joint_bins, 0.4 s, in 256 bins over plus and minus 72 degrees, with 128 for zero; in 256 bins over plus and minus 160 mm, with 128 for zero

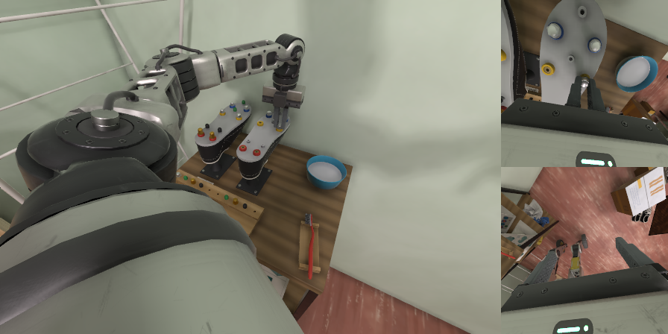R joints -27 136 23 117 -57 63 -140, 379 -270 263, 0 0 -100, 0 -100 0, 110. L joints 73 68 -69 73 -97 93 -141, 461 495 178, 0 0 -100, 58 -82 0, 12. Torso joints 473. Base. Head 58 44. Camera 84 70 530, 38 61 -70, 85 -53 0

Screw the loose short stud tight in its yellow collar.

128 128 128 128 128 128 128 255 128 128 128 128 128 128 103 63 128 128 128 128 128 128
